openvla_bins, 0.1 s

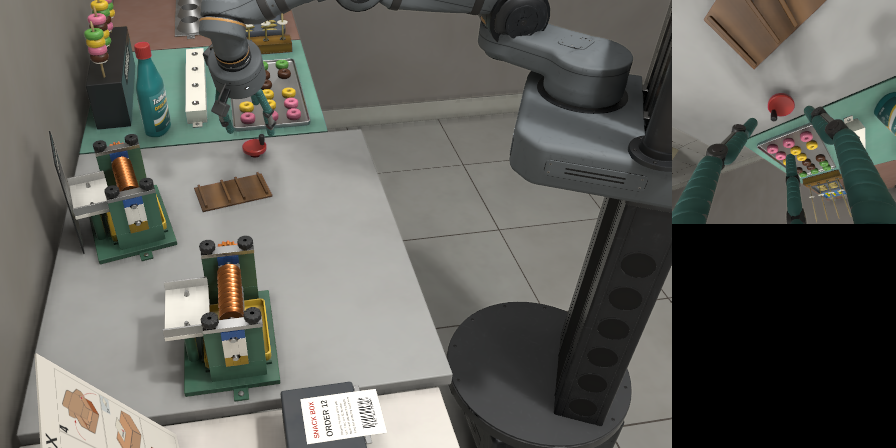R -176 -219 1412, 5 43 90, -91 39 -13, 83. Base. Camera 821, 0 -77 -64

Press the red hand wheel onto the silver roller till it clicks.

128 128 128 128 128 128 165 128 128 128
